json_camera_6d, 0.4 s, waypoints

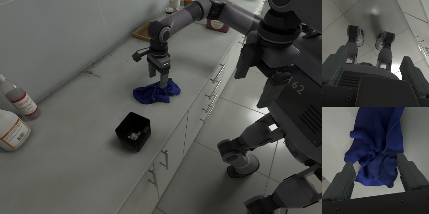R -13 -118 782, -3 66 75, -58 -62 53, 72. L 220 -48 443, 4 65 76, -23 -73 64, 94. Camera 599, -4 -65 -76
{"right": {"position": [-0.013, -0.118, 0.782], "rotation": [-0.816, 0.414, -0.402, -0.577, -0.624, 0.527], "gripper": 0.072}, "left": {"position": [0.220, -0.048, 0.443], "rotation": [-0.973, 0.196, -0.120, -0.227, -0.730, 0.644], "gripper": 0.094}}

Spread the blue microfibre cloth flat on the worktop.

{"right": {"position": [-0.015, -0.128, 0.739], "rotation": [-0.425, 0.699, -0.575, -0.904, -0.301, 0.302], "gripper": 0.085}, "left": {"position": [0.220, -0.047, 0.443], "rotation": [-0.973, 0.197, -0.120, -0.227, -0.731, 0.644], "gripper": 0.094}}
